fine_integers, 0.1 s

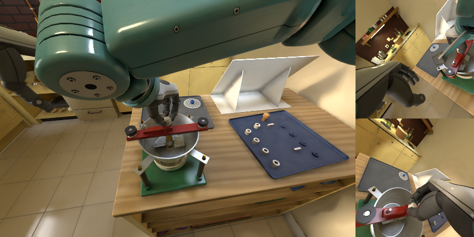R 417 41 1079, 7 -5 -100, 86 -50 9, 9, tips 15 35 124, 24 57 125, 6 62 125. L 383 244 1163, 0 -1 -100, -99 14 0, 36, tips 15 -21 124, 24 -72 125, 7 -72 125. Base. Camera 180 3 1299, 74 2 -67, 3 -100 0
41696,4133,107861,26489,15288,562,900,1481,3542,12384,2402,5680,12495,645,6203,12508,38272,24388,116322,20593,-23706,87,3556,1546,-2138,12412,2366,-7185,12505,654,-7202,12518,0,0,0

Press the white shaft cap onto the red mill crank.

41684,4164,107577,26500,15300,565,0,1574,5282,11770,2220,4935,12226,603,5223,12077,38268,24393,116314,20592,-23705,89,3550,1587,-2143,12411,2363,-7192,12503,585,-7231,12529,1,-20,1
